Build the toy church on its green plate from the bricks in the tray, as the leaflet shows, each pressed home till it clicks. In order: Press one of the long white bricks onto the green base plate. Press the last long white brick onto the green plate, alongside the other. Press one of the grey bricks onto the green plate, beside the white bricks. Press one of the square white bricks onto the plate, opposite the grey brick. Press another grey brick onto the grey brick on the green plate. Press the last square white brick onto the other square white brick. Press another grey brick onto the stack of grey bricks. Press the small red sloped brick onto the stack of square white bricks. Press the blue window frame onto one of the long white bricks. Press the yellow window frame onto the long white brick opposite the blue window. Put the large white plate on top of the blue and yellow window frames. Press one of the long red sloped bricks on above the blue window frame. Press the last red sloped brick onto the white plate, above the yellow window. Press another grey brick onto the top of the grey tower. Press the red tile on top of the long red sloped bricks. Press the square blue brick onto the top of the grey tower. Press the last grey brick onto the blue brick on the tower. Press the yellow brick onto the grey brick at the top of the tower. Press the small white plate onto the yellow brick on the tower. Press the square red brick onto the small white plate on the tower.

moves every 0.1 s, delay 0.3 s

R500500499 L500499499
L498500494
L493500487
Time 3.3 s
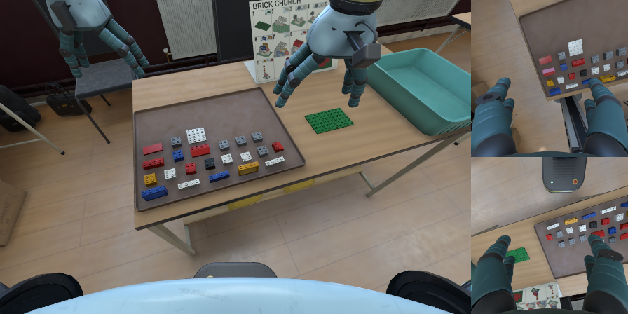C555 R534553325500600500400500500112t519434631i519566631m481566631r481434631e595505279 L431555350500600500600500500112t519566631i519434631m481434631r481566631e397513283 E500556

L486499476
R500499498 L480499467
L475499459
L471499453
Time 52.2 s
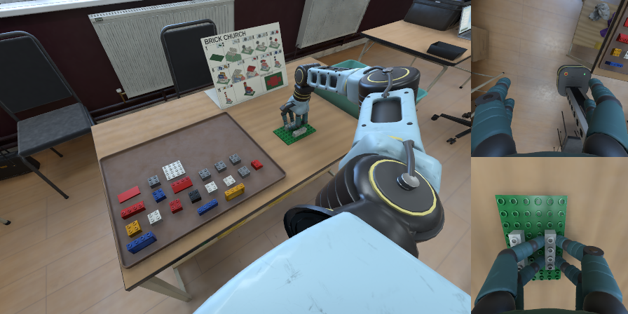C549 R558629410499600504446496584008t518489629i519513630m481513630r481488630e573550337 L376557237500600500572500569112t519566631i519434631m481434631r481566631e392528168 E456550

Rt500494500i500505500m500506500r500494500
Rt500492501i500506500m500506500r500493501
R501500499t501491502r500492502
Rt501491502i500502500r500492501
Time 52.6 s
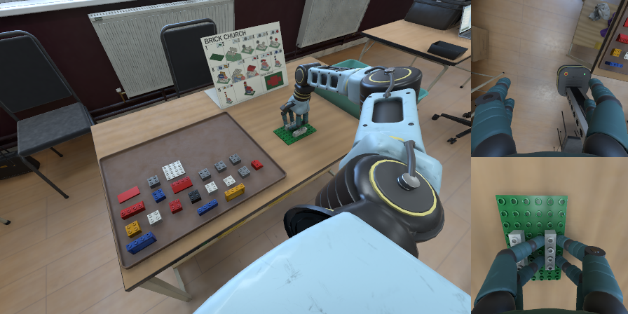C549 R558629409499600504446496584013t518487629i519516630m481516631r481486630e573550336 L376556237500600500572500569112t519566631i519434631m481434631r481566631e392528167 E456550

Rt501492502r500493501
Rt500500501r500499500
Rr500502500
R500498499t499502500
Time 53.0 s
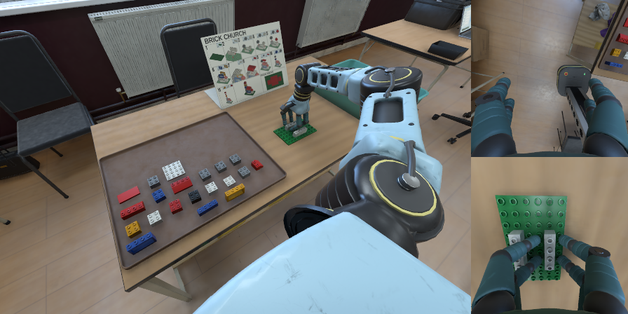C549 R558629409499600503446496584028t519477631i519522631m481521631r481478631e573550335 L376556237500600500572500569112t519566631i519434631m481434631r481566631e392528167 E456550

R499490498t499502499
R496480496
R486473489
R474472480
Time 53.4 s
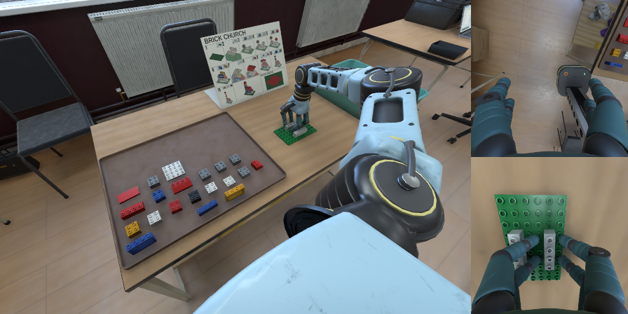C549 R558629409499600503446496584028t518477631i519521631m481522631r481478631e573550335 L376556237500600500572500569112t519566631i519434631m481434631r481566631e392528167 E456550

R462479470499500501500t501500500
R453488464
R447495460498500501500
R445499459498500501500
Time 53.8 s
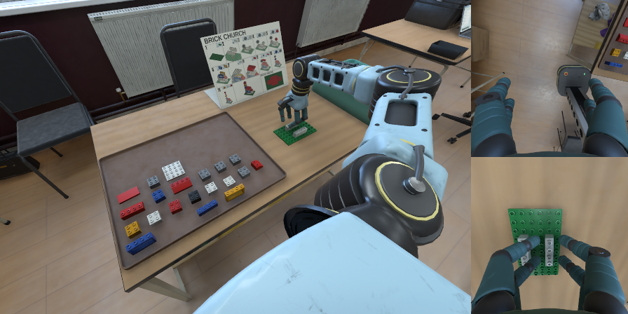C549 R550620403498600504446496584027t518479631i519521631m481522631r481478631e579549331 L376556237500600500572500569112t519566631i519434631m481434631r481566631e392528167 E456550

R445500458497500502500
R445500457
R445500457497499502500
R444500458497499502500
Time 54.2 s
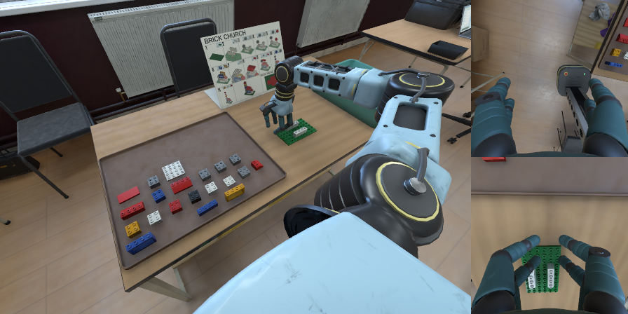C549 R535619392498600503446497584027t519479631i519521631m481522631r481478631e581549330 L376556237500600500572500569112t519566631i519434631m481434631r481566631e392528167 E456550

R444501458497500502500
R444501458497500502500e478492515 Le500500500
R445501457497500502500e474491516
R445501458e470490517
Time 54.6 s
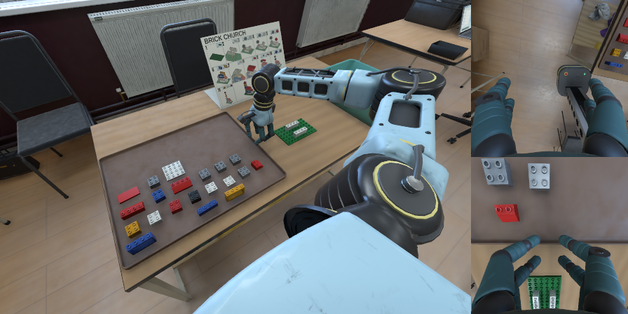C549 R516619378497600501445498584027t519479631i519521631m481522631r481478631e578549332 L376556237500600500572500569112t519566631i519434631m481434631r481566631e392528167 E456550

R445501457497500502500e467492517
R445501458e462492517
R446501458498500502500e458493516
R448501460498500502500e457494514
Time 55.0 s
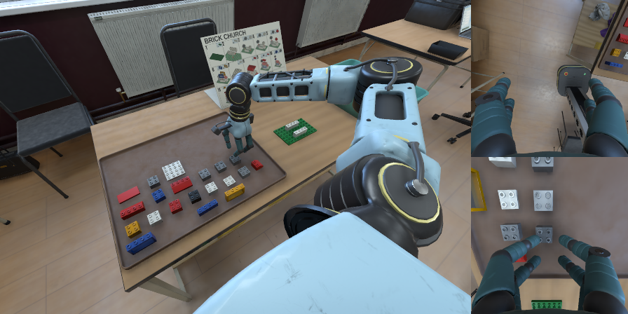C549 R494619363495600498445499584027t519479631i519521631m481522631r481478631e567545339 L377556237500600500572500569112t519566631i519434631m481434631r481566631e392528167 E456550

R454501464e459496511
R461501469e463497508
R470502475e472497505
R479504482
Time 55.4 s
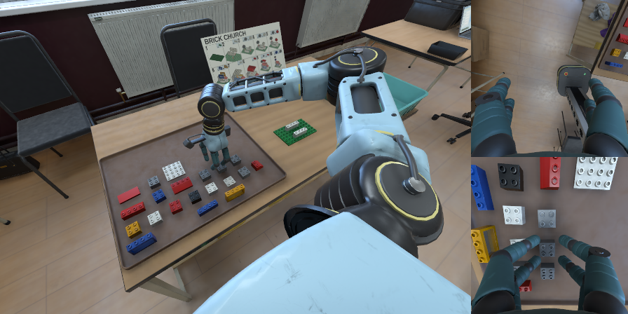C549 R479620351494600497445500584027t519479631i519521631m481522631r481478631e557544343 L377557237500600500572500569112t519566631i519434631m481434631r481566631e393528166 E456550

R488503490
hold
R499500498
hold
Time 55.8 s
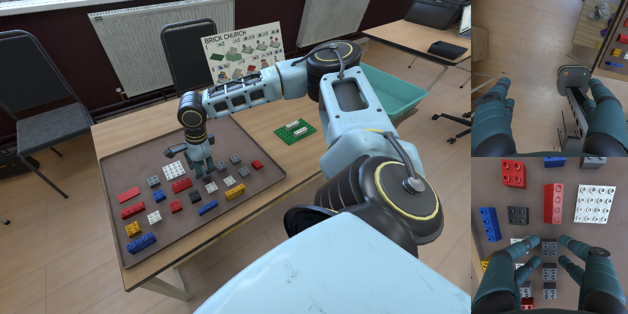C549 R469620344494600496445500584027t519479631i519521631m481522631r481478631e546542345 L377556237500600500572500569112t519566631i519434631m481434631r481566631e393528167 E456550

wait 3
R502500500
hold
hold
R501500500
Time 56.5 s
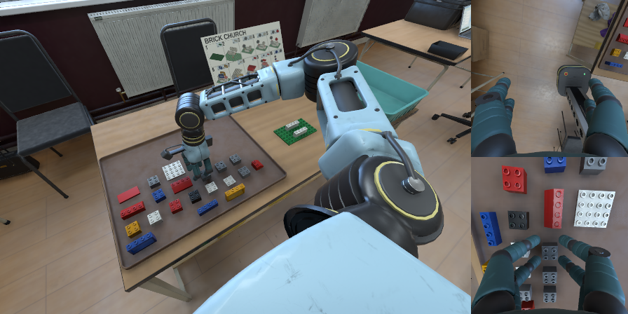C549 R468620343493600496445500584027t519479631i519521631m481522631r481478631e545542345 L377556237500600500572500569112t519566631i519434631m481434631r481566631e393528167 E456550

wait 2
R501506500t500494500i500505500m500505500r500495500
R501512500
R501516500
R501516500
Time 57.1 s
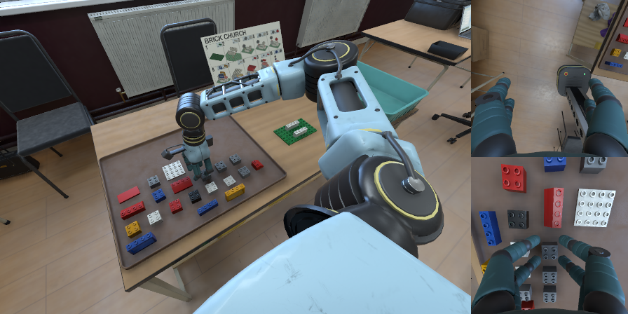C549 R468621343493600496445500584027t519479631i519521631m481522631r481478631e545542345 L377556237500600500572500569112t519566631i519434631m481434631r481566631e393528167 E456550

R501513499
R501511499
R500506499500500501500
hold
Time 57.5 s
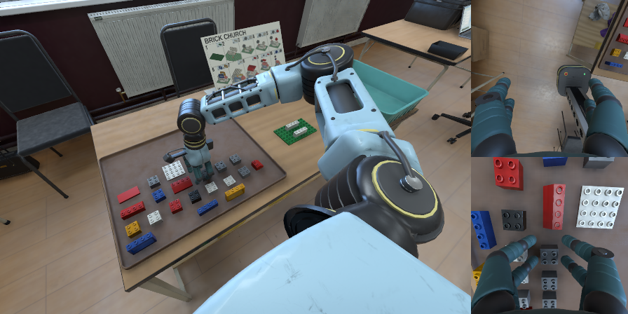C549 R468625343493600496445500584037t519473631i519526631m481526631r481473631e544544345 L377556237500600500572500569112t519566631i519434631m481434631r481566631e393528167 E456550

hold
R501500500
hold
hold
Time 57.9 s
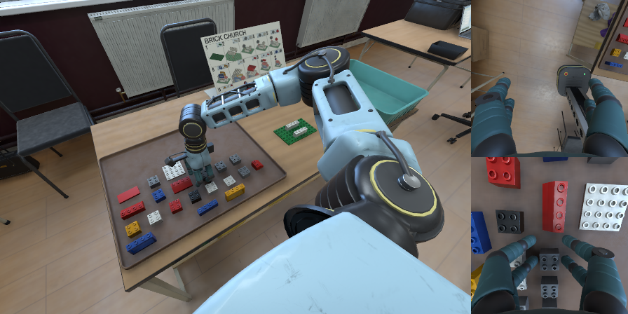C549 R468628343493600495445500584037t519473631i519526631m481527631r481473631e543545346 L377556237500600500572500569112t519566631i519434631m481434631r481566631e393528167 E456550

Rt500504500i500496500m500496500r500505500
hold
Rt500504500m500496500
Rt500504500i500496500m500496500r500505500
Rt500504500i500496500m500499500r500501500
Rt500503499i500495499m500494498r500506498
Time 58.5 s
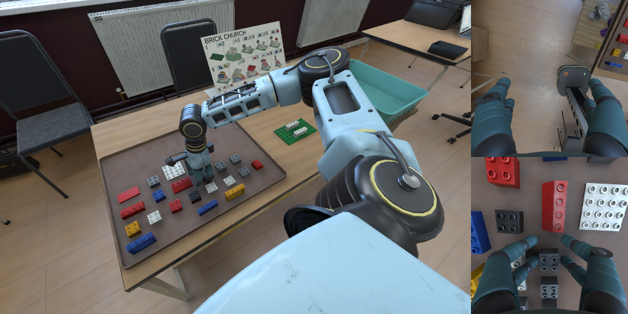C549 R468628343493600495445500584032t519476631i519524631m481524631r481476631e543545346 L377556237500600500572500569112t519566631i519434631m481434631r481566631e393528167 E456550

Rt500511496i500482494m500480493r500520493
Rt500519491i500471485m500467484r500533484
Rt500518491i500472484m500465482r500535481
Rt500508497i500487493m500469486r500531485
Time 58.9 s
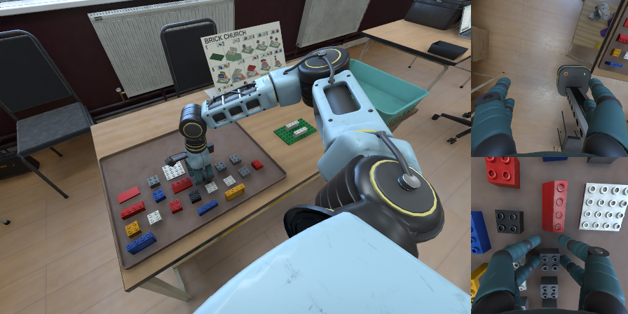C549 R468628343493600495445500584023t519480630i519520630m481523631r481478631e543545346 L377556237500600500572500569112t519566631i519434631m481434631r481566631e393528167 E456550

R501496499t500489506i500517508m500498501r500501501
R501489499t500488506m500497501r500502501
R501482500
R501476500t500496501i500508502m500495500
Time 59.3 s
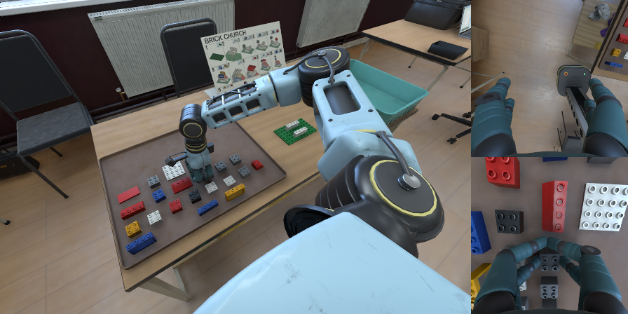C549 R468628343493600495445500584000t519492625i519502623m481521630r481480630e543545346 L377556237500600500572500569112t519566631i519434631m481434631r481566631e393528167 E456550

R501477500i500503500m500494499r500505499
R501485499i500501500r500506499
Rm500493498
Rr500507498
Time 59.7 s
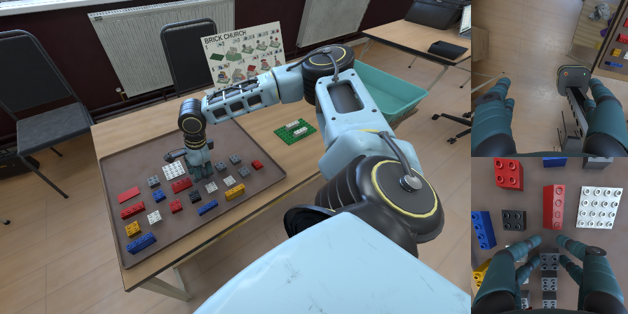C549 R468623343492600496445500584022t519480631i519518631m481522632r481478632e545544345 L377556237500600500572500569112t519566631i519434631m481434631r481566631e393528167 E456550

Rm500492498r500508498
hold
R502499500m500492497r500509497
R508497504m500491497
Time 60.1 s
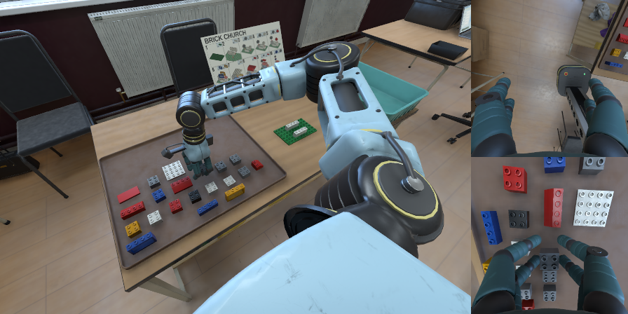C549 R468620343492600495445500584023t519480631i519519631m481522632r481478632e546543345 L377556237500600500572500569112t519566631i519434631m481434631r481566631e393528167 E456550

R516495510r500510497e513498498
R530495519m500490497r500510497e526498495
R542497526
R552499532r500511496
R557500536m500489496
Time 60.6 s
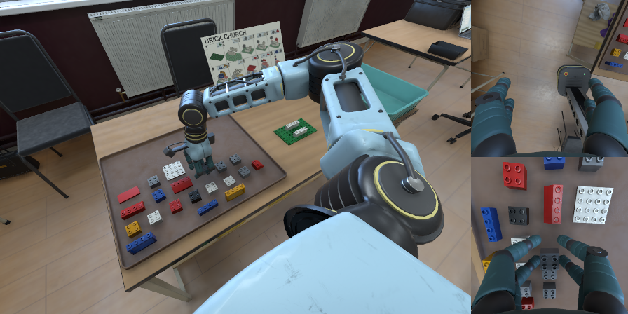C549 R470619345492600495445500584023t519480631i519519631m481522632r481478632e548543345 L377556237500600500572500569112t519566631i519434631m481434631r481566631e393528167 E456550

R559500538r500512496
R560500539500501499500m500488496
R561500539
R561501538m500487496r500513496
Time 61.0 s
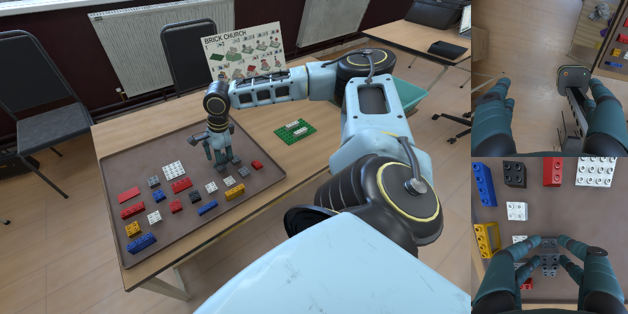C549 R485618355492600495445500584023t519480631i519519631m481522632r481479631e562544341 L377556237500600500572500569112t519566631i519434631m481434631r481566631e393528166 E456550

R561501538
R561501538m500486496r500514496
R561500539500501499500
R561500539m500485495r500515495
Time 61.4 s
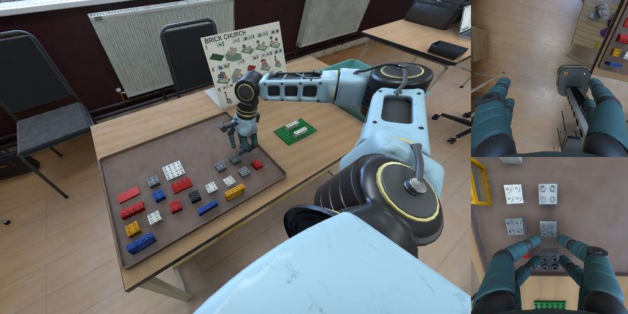C549 R508619370492600495446500584023t519480631i519519631m481521631r481479631e578548332 L376556237500600500572500569112t519566631i519434631m481434631r481566631e392528167 E456550

R559500538
R556501536
R549506530m500484495r500516495
R539511524
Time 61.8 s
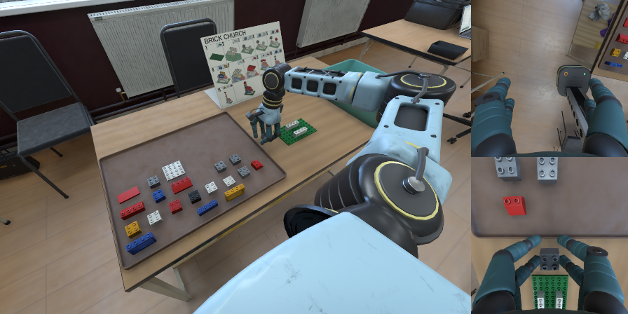C549 R526619381492599494447500584023t519480631i519519631m481521631r481479631e581549329 L376556237500600500572500569112t519566631i519434631m481434631r481566631e392528167 E456550

R525516516m500483495r500517495
R514517509
R505512503r500517494
Rm500482494r500518494
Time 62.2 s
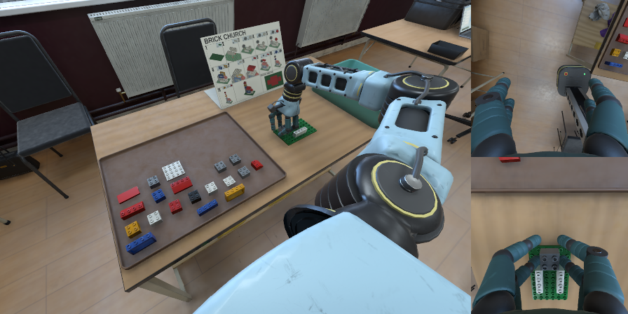C549 R543621392492599494447501585023t519480631i519519631m481521631r481479631e582550329 L376556237500600500572500569112t519566631i519434631m481434631r481566631e392528167 E456550

R501501499
hold
Rm500481493r500519493
hold
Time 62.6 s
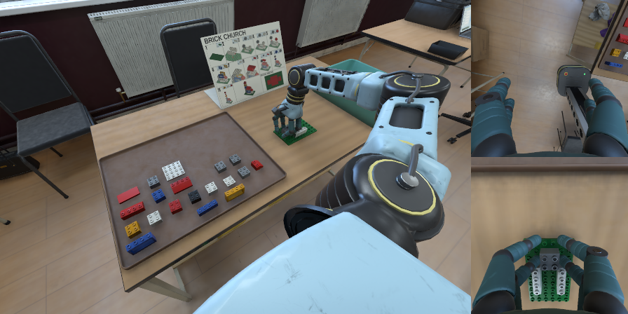C549 R546625395492600494447501585023t519480631i519519631m481521632r481479632e580550330 L376556237500600500572500569112t519566631i519434631m481434631r481566631e392528166 E456550

Rm500480493
Rr500520493
R499499499
hold
Rm500479492r500521492
hold
Rm500478492
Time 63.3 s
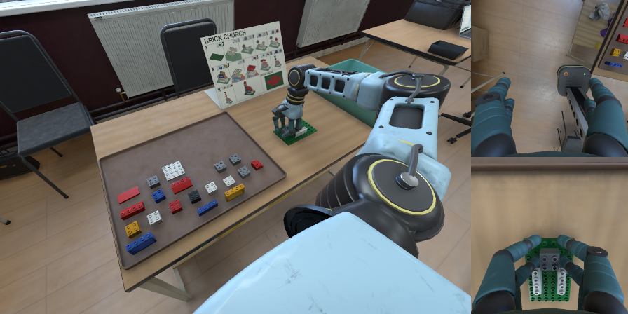C549 R546626395493600495447500585023t519480631i519519631m481521632r481479632e580550330 L376556237500600500572500569112t519566631i519434631m481434631r481566631e392528167 E456550

Rr500522492
Rr500522491
R501499498
R502500498m500477491r500523491
R503501498
R502502499
R501502499r500524490
R500502499m500476490
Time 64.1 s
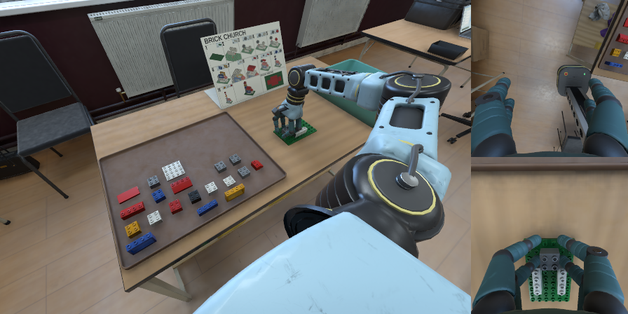C549 R547626394493600495447500585023t519480631i519519631m481521632r481479631e581550330 L376556237500600500572500569112t519566631i519434631m481434631r481566631e392528167 E456550

R501502499
Rm500475490r500525490
hold
hold
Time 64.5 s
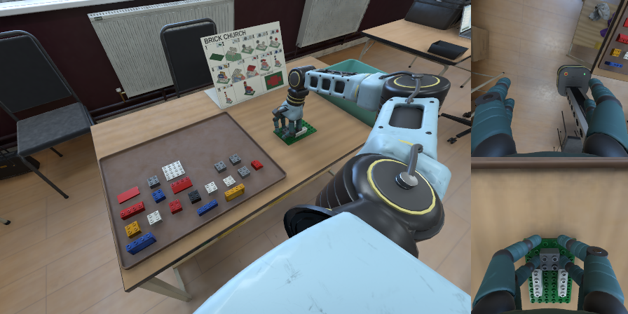C549 R547627394493600495447500585023t519480631i519519631m481521632r481479631e580550330 L376556237500600500572500569112t519566631i519434631m481434631r481566631e392528167 E456550

R500502499
R500503499m500474489r500526489
R500505499
R501506499
R501508499500500501500m500473489
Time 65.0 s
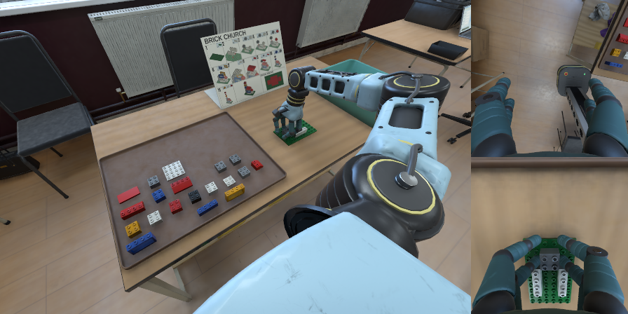C549 R547627395493600495447500585023t519480631i519519631m481521632r481479631e581550330 L376556237500600500572500569112t519566631i519434631m481434631r481566631e392528167 E456550

R501508500r500527489
R501507499m500473488
Rr500527488
R501503499r500528488
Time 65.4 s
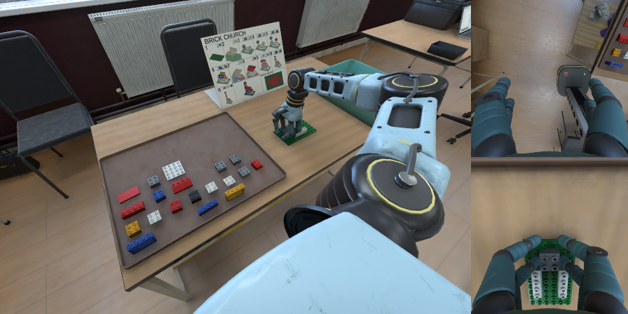C549 R547628395493600495447500585023t519480631i519519631m481521631r481479631e580550331 L376557237500600500572500569112t519566631i519434631m481434631r481566631e392528167 E456550

R501500499m500472488
hold
Rr500528488
Rm500471488
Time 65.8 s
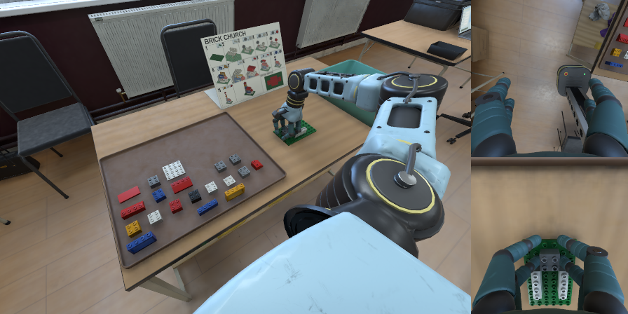C549 R547628395493600496447500585023t519480631i519519631m481521631r481479631e580550331 L376557237500600500572500569112t519566631i519434631m481434631r481566631e392528167 E456550

Rr500529488
hold
Rm500470487r500529487
Rt500488500i500513500m500482492r500517492
R500500499t500476500i500524500m500496497r500503497
R500499499t500477500i500524500m500503498r500497498
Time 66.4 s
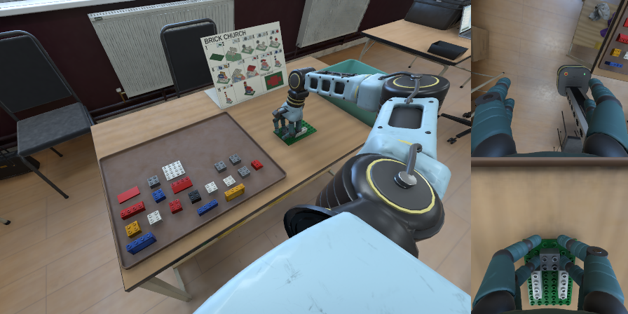C549 R547628395492600495447500585023t519480631i519519631m481521631r481479631e581550330 L376556237500600500572500569112t519566631i519434631m481434631r481566631e392528167 E456550

Rm500507499r500493499
Rm500511500r500489500
R500498499m500516501r500484501
Rm500517501r500483501
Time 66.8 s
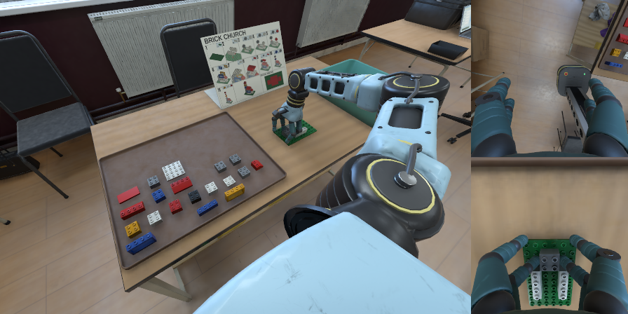C549 R547628394492600495447500585066t519458631i519540631m481523630r481477630e580550330 L376556237500600500572500569112t519566631i519434631m481434631r481566631e392528167 E456550

Rm500513501r500487501
Rm500508500r500492500
hold
R500498499t500506500i500494500m500493500r500507500
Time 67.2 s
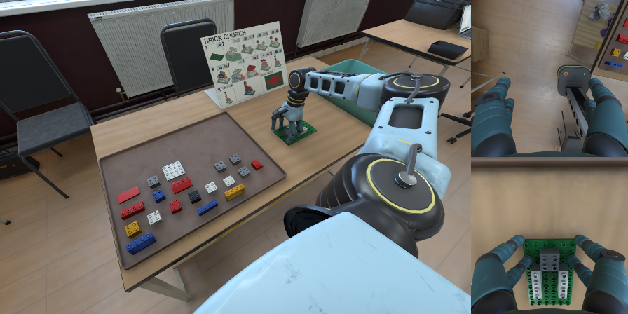C549 R547628394492600495447500585074t519455631i519545631m481541631r481459631e581550330 L376556237500600500572500569112t519566631i519434631m481434631r481566631e392528167 E456550

R500490498t500512500i500488500m500488500r500512500
R497480496t500512500i500488500m500488500r500512500
R488474489501498499500t500506500i500493500m500499500r500501500
R477473481501495499500t500509499i500486498m500486498r500514498
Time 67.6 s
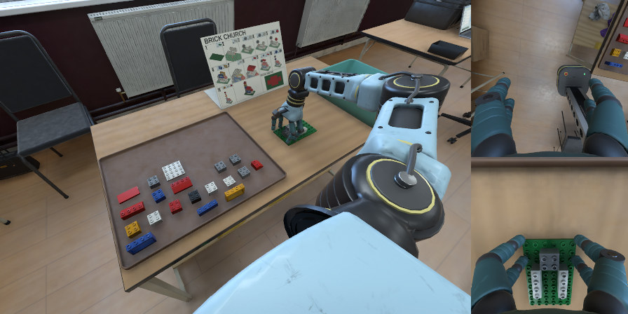C549 R547627394492600495447500585068t519458631i519543631m481541631r481459631e580550330 L376556237500600500572500569112t519566631i519434631m481434631r481566631e392528167 E456550

R471480475501490499500t500504500i500496500m500496500r500504500
R468488473501485499500t500512497i500483496m500482496r500518496
R469495474501481499500t500499501i500502501m500501501r500499501
R471499475501479498500t500497501
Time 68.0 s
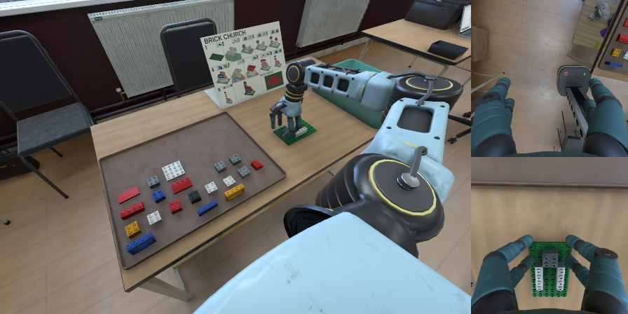C549 R542619391493600496444499583043t519470631i519529631m481530631r481470631e583550328 L376556237500600500572500569112t519566631i519434631m481434631r481566631e392528167 E456550

R473500476501479498500
R474500476501479499500
R474500477501479499500m500502500r500498500
R474501477501479499500
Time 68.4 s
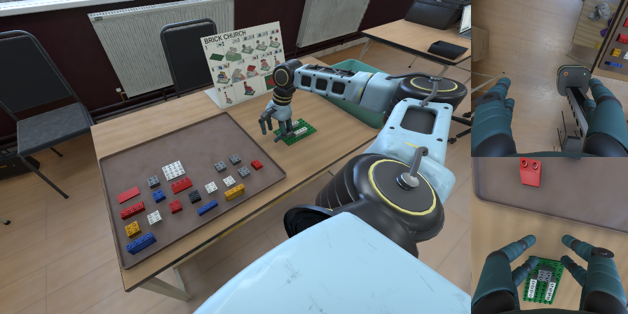C549 R532618382496600497427499569040t519471631i519527631m481527631r481473631e584549327 L376556237500600500572500569112t519566631i519434631m481434631r481566631e392528167 E456550

R473501477501479499500
R473501477502480499500
R474500477502480500500
R474500477502480500500
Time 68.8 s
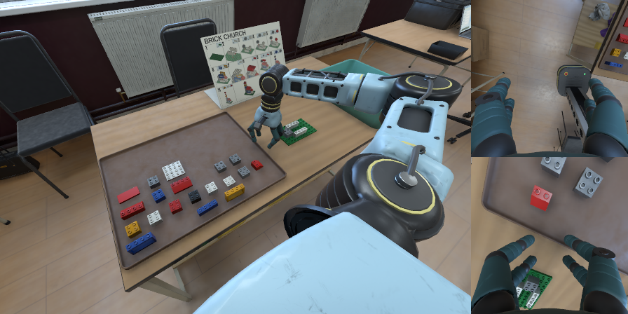C549 R523618375499600498413500548043t519470631i519529631m481529631r481471631e582549328 L376556237500600500572500569112t519566631i519434631m481434631r481566631e392528167 E456550

R474500477502479500500
R474500477502479500500
R474500477502479500500
R474501477502479500500
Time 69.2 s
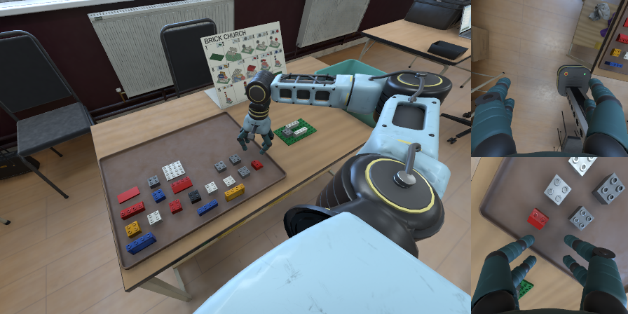C549 R514618367500600500403500526043t519470631i519530631m481530631r481470631e580549330 L376556237500600500572500569112t519566631i519434631m481434631r481566631e392528167 E456550

R474501477502479500500e485497511
R474501477502479500500e483496511
R474500477502480501500e483495511 Le501498500
R474501477502480501500
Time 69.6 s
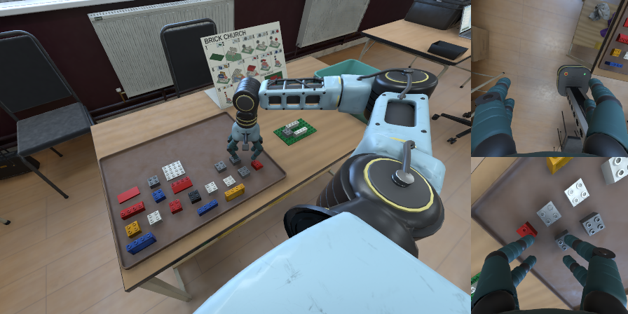C549 R504619360500600503400500501043t519470631i519530631m481530631r481470631e576549333 L376556237500600500572500569112t519566631i519434631m481434631r481566631e392528167 E456550

R474500477502479501500
R474500477502479501500
R472500475502479501500
R470501473502481501500
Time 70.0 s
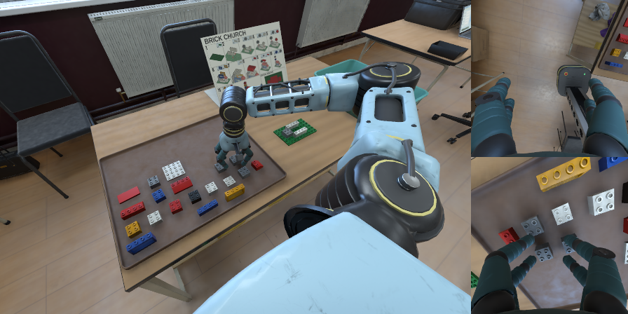C549 R495619352499600505403500477043t519470631i519530631m481530631r481470631e571548337 L376556237500600500572500569112t519566631i519434631m481434631r481566631e393527166 E456550

R469501472501485501500
R469501473500490501500
R474502478500495501500
R481503483
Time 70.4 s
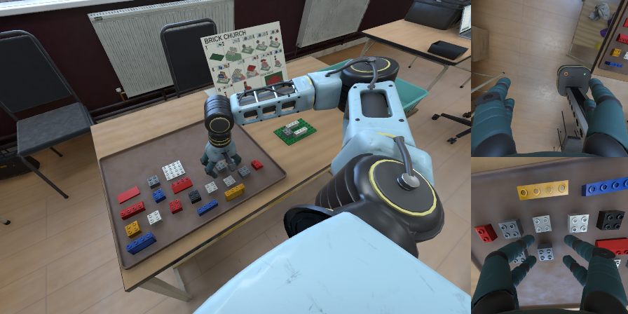C549 R485619344497600508411501455043t519470631i519530631m481530631r481470631e563547341 L377556237500600500572500569112t519566631i519434631m481434631r481566631e393527166 E456550

R490503490
R496502495
hold
hold
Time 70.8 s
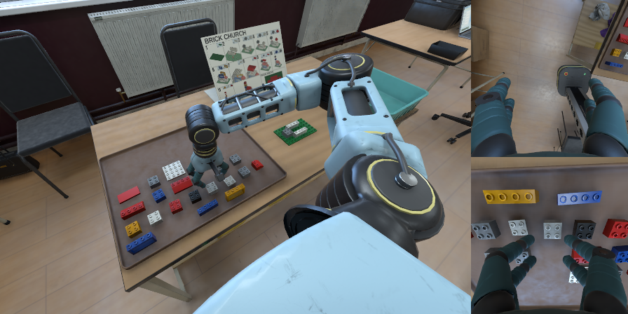C549 R477620337496600508414500449043t519470631i519530631m481530631r481470631e553547344 L377556237500600500572500569112t519566631i519434631m481434631r481566631e393527166 E456550

hold
hold
hold
R502500500
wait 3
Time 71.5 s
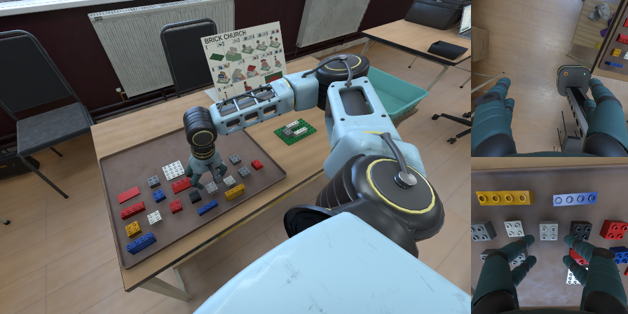C549 R476621336496600507414500449043t519470631i519530631m481530631r481470631e552547344 L377556237500600500572500569112t519566631i519434631m481434631r481566631e393527166 E456550

R501506500t500501500i500498500m500499500r500501500
R501512500t500506498i500491498m500491498r500509498
R501515500t500501500i500498500m500499500r500501500
R501515499t500508499i500489498m500489498r500511498
R501513499t500499501i500502501m500502501r500498501
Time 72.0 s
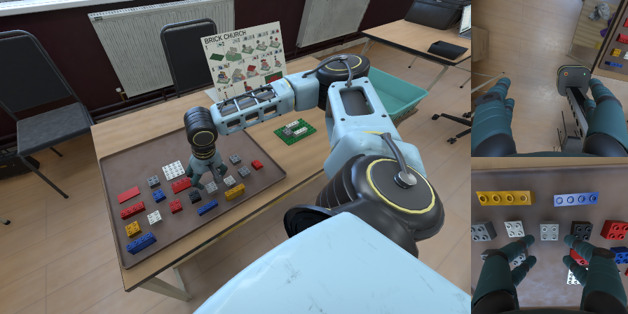C549 R476621336496600507414500449043t519470631i519529631m481530631r481470631e552548344 L377556237500600500572500569112t519566631i519434631m481434631r481566631e393527166 E456550

R501510499i500503500
R501506499
hold
Ri500501500m500501500r500499500
